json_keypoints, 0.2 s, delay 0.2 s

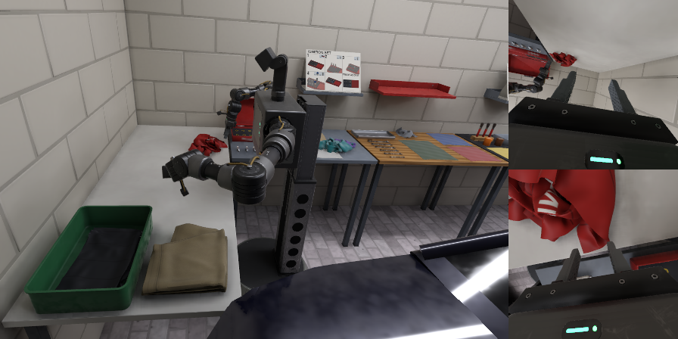R 262 -556 879, 26 0 -97, 0 -100 0, 50. L 494 237 1017, 16 -83 -53, 98 18 0, 60. Base. Camera 342 1350 1626, -14 -88 -46, -99 12 7
{"right": {"points": [231.1, -556.2, 995.0, 262.0, -521.3, 879.0, 262.3, -591.2, 879.2]}, "left": {"points": [474.9, 336.7, 1080.7, 533.0, 243.8, 1017.4, 454.1, 229.3, 1017.1]}, "base": [0.0, 0.0, 0.000]}

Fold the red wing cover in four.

{"right": {"points": [230.2, -555.0, 987.5, 260.0, -522.5, 871.3, 260.3, -587.4, 871.3]}, "left": {"points": [475.0, 336.8, 1080.5, 533.0, 243.9, 1017.3, 454.1, 229.4, 1017.0]}}
